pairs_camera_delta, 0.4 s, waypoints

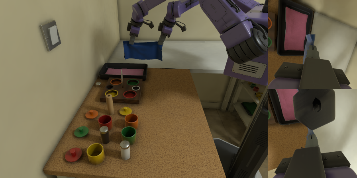R 162 -284 1035, -23 59 78, 11 -78 62, 2. L -14 -292 1056, -22 59 78, 11 -78 62, 2. Base. Camera 532, -3 -84 -55

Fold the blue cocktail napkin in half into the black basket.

R: position x=-65 y=-17 z=+36 rotation rx=+9.5 ry=-4.8 rz=+2.4 | L: position x=-66 y=-17 z=+36 rotation rx=+9.4 ry=-5.1 rz=+2.8 grip=-1 | base forward=+0 left=+0 turn_left=+0.0
